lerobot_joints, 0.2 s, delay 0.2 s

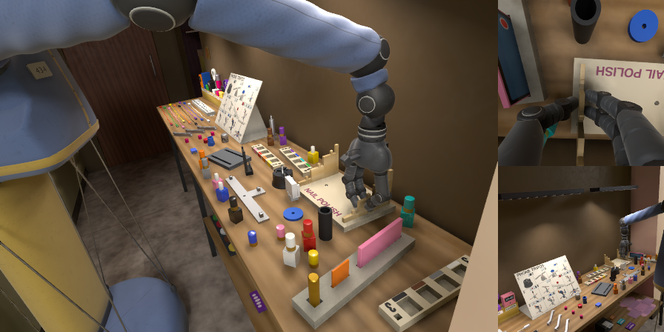R joints 96 30 -122 63 -66 19 20, 953 -354 878, -2 2 -100, -27 96 3, 7, tips 0 -15 176, 15 14 178, -15 15 178. Torso joints 759. Base. Camera 639 -932 1323, 5 89 -45, 98 -12 -13
{"j1.pos": 95.8, "j2.pos": 30.1, "j3.pos": -122.1, "j4.pos": 63.5, "j5.pos": -65.5, "j6.pos": 18.5, "j7.pos": 19.8, "grip.pos": 4, "thumb_x.pos": 0.0, "thumb_y.pos": -14.6, "thumb_z.pos": 175.5, "index_x.pos": 15.2, "index_y.pos": 14.3, "index_z.pos": 178.3, "middle_x.pos": -15.2, "middle_y.pos": 14.5, "middle_z.pos": 177.9, "t1.pos": 759.3, "forward.pos": 0.0, "left.pos": 0.0, "turn_left.pos": 0.0}

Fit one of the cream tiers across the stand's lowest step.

{"j1.pos": 95.8, "j2.pos": 30.3, "j3.pos": -122.1, "j4.pos": 63.9, "j5.pos": -65.4, "j6.pos": 18.2, "j7.pos": 20.0, "grip.pos": 13, "thumb_x.pos": 0.0, "thumb_y.pos": -21.6, "thumb_z.pos": 176.5, "index_x.pos": 15.2, "index_y.pos": 21.1, "index_z.pos": 178.3, "middle_x.pos": -15.2, "middle_y.pos": 20.9, "middle_z.pos": 177.9, "t1.pos": 759.5, "forward.pos": 0.0, "left.pos": -0.1, "turn_left.pos": 0.0}
